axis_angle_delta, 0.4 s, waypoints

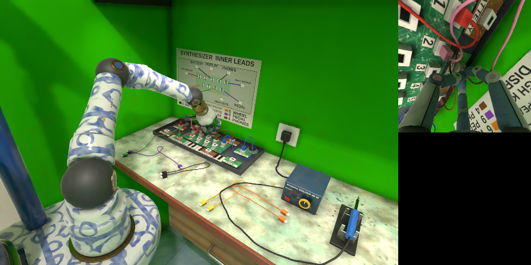R 692 209 932, 60 8 -80, 79 11 61, 3, tips 0 -4 142, 12 2 146, -12 1 145. Base. Camera -34 -445 1427, 61 63 -47, 73 -68 3

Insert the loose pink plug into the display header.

position: 0.1 0.0 -0.7; rotation: 0.79 0.59 0.20 0.1; gripper: 0.0; thumb: 0.0 0.5 -0.3; index: -1.9 -0.7 -1.1; middle: 2.0 -0.5 -1.1
